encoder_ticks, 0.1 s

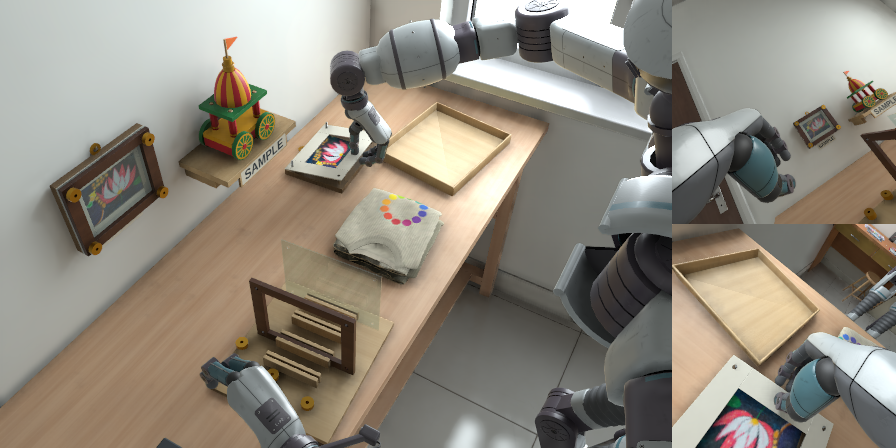R joints 97 43 -93 75 88 -89 -154, 773 -332 53, 38 2 -93, -92 -13 -38, 10, tips 23 45 152, 34 75 154, 9 75 154. L joints 122 112 -129 129 -81 -20 150, 534 472 248, 75 -15 -64, -63 13 -77, 24, tips 21 -35 153, 30 -80 155, 6 -80 155. Torso joints 490. Base. Camera 115 820 1112, 38 -60 -71, -85 -53 -1
3153,2532,992,2903,3047,1032,292,10,23,45,152,34,75,154,9,75,154,3435,3326,577,3515,1124,1821,3760,24,21,-35,153,30,-80,155,6,-80,155,490,0,0,2048

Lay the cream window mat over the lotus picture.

3151,2532,991,2904,3047,1033,293,12,21,42,153,33,74,154,9,74,155,3435,3325,576,3514,1125,1820,3759,24,21,-35,153,30,-80,154,6,-80,155,490,0,0,2048
